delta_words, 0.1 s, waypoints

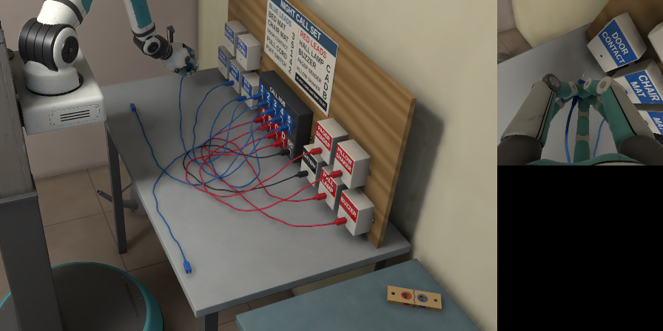R -150 1108 2039, 53 64 56, 57 22 -79, 6, tips 0 -9 141, 6 -2 139, 7 8 141, -2 13 143, -11 -9 144. Base. Camera 1201, 3 60 80, 100 -5 0

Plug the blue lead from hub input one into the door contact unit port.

R right 19 down 12 away 25 tipaway 1 cw 13 open 11t500519485i476508478m482477475r514469471l531518470 B500500500
